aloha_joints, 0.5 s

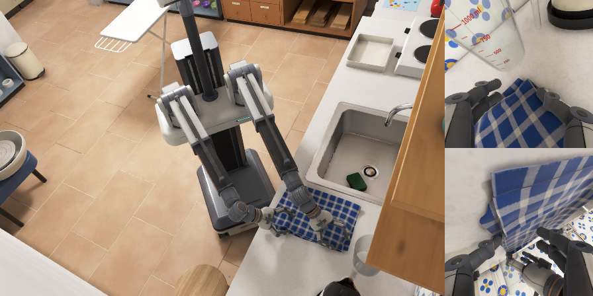R joints -9 80 214 54 -64 -139, 724 114 941, 23 77 -60, -70 55 44, 54, tips 0 -36 146, 12 35 146, -12 35 147. L joints 0 82 241 -34 -42 104, 866 266 946, 66 38 -65, 11 -90 -41, 54, tips 0 36 145, 12 -35 147, -12 -35 147. Torso joints 689. Camera 1329 -107 2336, -62 4 -78, 28 94 -17
[0.006, 1.431, 0.241, -0.593, -0.732, 1.817, 0.43, 0.000, 0.036, 0.145, 0.012, -0.035, 0.147, -0.012, -0.035, 0.147, -0.155, 1.396, 0.214, 0.942, -1.111, -2.430, 0.43, 0.000, -0.036, 0.146, 0.012, 0.035, 0.146, -0.012, 0.035, 0.147, 0.689]

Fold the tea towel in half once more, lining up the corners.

[0.005, 1.423, 0.243, -0.598, -0.725, 1.825, 0.43, 0.000, 0.037, 0.145, 0.012, -0.035, 0.147, -0.012, -0.036, 0.147, -0.155, 1.394, 0.215, 0.942, -1.112, -2.428, 0.45, 0.000, -0.038, 0.145, 0.012, 0.036, 0.146, -0.012, 0.035, 0.147, 0.688]
